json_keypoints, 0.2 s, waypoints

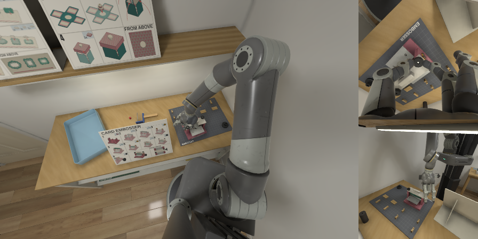R 413 263 142, -1 1 -100, 8 100 1, 20, tips 0 -23 175, 30 95 176, 0 21 177, -30 97 175. Base. Head 20 61. Camera 2 180 979, 46 17 -87, 35 -94 0
{"arm": {"points": [413.9, 262.4, 261.9, 410.9, 243.5, 141.8, 414.1, 283.3, 142.0], "thumb": [0.0, -22.5, 175.0], "index": [30.3, 94.9, 176.1], "middle": [0.0, 20.7, 177.4], "ring": [-30.3, 97.3, 175.1]}, "base": [0.0, 0.0, 0.000], "head": [0.353, 1.058]}

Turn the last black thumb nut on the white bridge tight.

{"arm": {"points": [413.7, 262.7, 262.2, 410.6, 243.5, 142.0, 414.2, 284.2, 142.4], "thumb": [0.0, -24.5, 175.0], "index": [30.3, 96.0, 176.1], "middle": [0.0, 21.7, 177.4], "ring": [-30.3, 99.8, 174.2]}, "base": [0.1, 0.0, 0.000]}
